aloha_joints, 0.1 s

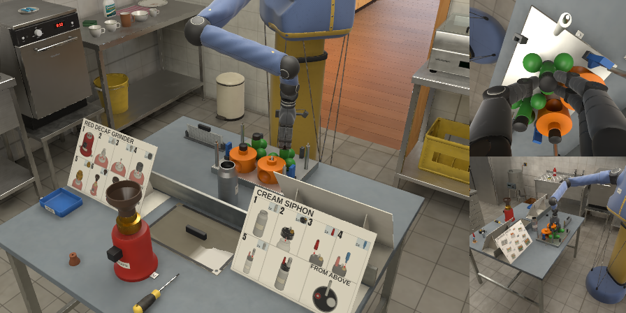R joints 66 49 -84 101 -82 -18 159, 697 -320 151, -1 -1 -100, 94 -33 0, 25, tips 0 -26 176, 15 20 177, -15 22 177. Torso joints 932. Base. Camera 2363 -852 1192, -83 15 -54, 19 98 -1
[1.156, 0.864, -1.458, 1.767, -1.433, -0.311, 2.780, 0.16, 0.000, -0.026, 0.176, 0.015, 0.020, 0.177, -0.015, 0.022, 0.177, 0.932, 0.000, 0.000, 0.000]

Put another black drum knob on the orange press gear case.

[1.183, 0.870, -1.506, 1.775, -1.401, -0.307, 2.750, 0.17, 0.000, -0.028, 0.176, 0.015, 0.021, 0.177, -0.015, 0.023, 0.177, 0.931, 0.000, 0.000, 0.000]
